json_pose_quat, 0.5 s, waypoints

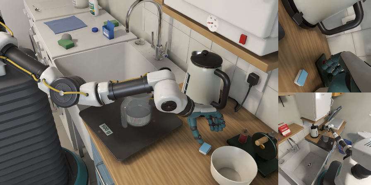R 564 -697 987, 19 -47 -86, 96 28 6, 58, tips 15 11 124, 21 83 126, 4 83 125, -13 83 122, -27 86 109. Camera 93 -1108 1605, 37 70 -61, 88 -47 0
{"arm": {"position": [0.564, -0.697, 0.987], "rotation": [0.228, 0.584, 0.768, -0.135], "gripper": 0.058, "thumb": [0.015, 0.011, 0.124], "index": [0.021, 0.083, 0.126], "middle": [0.004, 0.083, 0.125], "ring": [-0.013, 0.083, 0.122], "little": [-0.027, 0.086, 0.109]}}

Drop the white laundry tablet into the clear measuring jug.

{"arm": {"position": [0.567, -0.700, 0.966], "rotation": [0.246, 0.553, 0.782, -0.152], "gripper": 0.057}}
